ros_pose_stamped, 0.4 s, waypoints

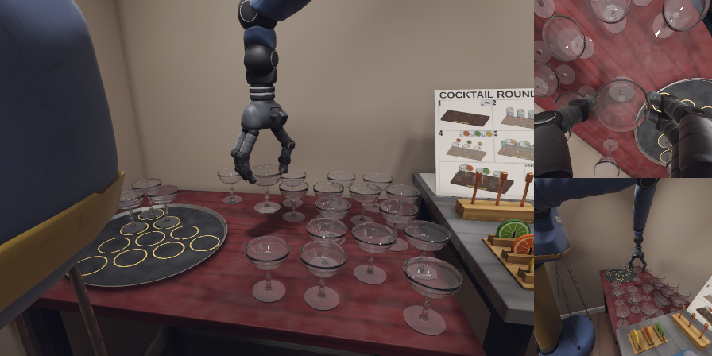R 725 -147 196, 1 0 -100, -70 72 0, 80, tips 0 -56 176, 15 46 178, -15 47 178. Camera -13 -315 446, 92 20 -34, 20 -98 -3
pose: {position: {x: 0.7253, y: -0.1471, z: 0.1957}, orientation: {x: -0.376, y: 0.927, z: -0.002, w: 0.002}}
gripper: {position: 0.0801}
thumb: {thumb_x: 0.0000, thumb_y: -0.0557, thumb_z: 0.1765}
index: {index_x: 0.0152, index_y: 0.0465, index_z: 0.1779}
middle: {middle_x: -0.0152, middle_y: 0.0474, middle_z: 0.1780}

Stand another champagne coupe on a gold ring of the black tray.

pose: {position: {x: 0.6963, y: 0.0051, z: 0.2307}, orientation: {x: -0.360, y: 0.933, z: -0.002, w: 0.000}}
gripper: {position: 0.0655}
thumb: {thumb_x: 0.0000, thumb_y: -0.0448, thumb_z: 0.1754}
index: {index_x: 0.0152, index_y: 0.0374, index_z: 0.1769}
middle: {middle_x: -0.0152, middle_y: 0.0383, middle_z: 0.1769}
